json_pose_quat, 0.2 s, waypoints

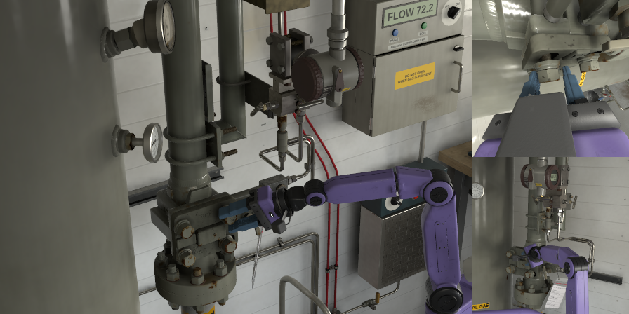R 582 195 1313, 92 12 -38, -32 -33 -89, 43. Camera 150 1709 2285, 23 -86 -46, -97 -25 -3
{"arm": {"position": [0.582, 0.195, 1.313], "rotation": [0.360, -0.695, 0.453, -0.426], "gripper": 0.043}}

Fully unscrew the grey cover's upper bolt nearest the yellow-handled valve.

{"arm": {"position": [0.583, 0.194, 1.314], "rotation": [0.358, -0.693, 0.456, -0.427], "gripper": 0.030}}
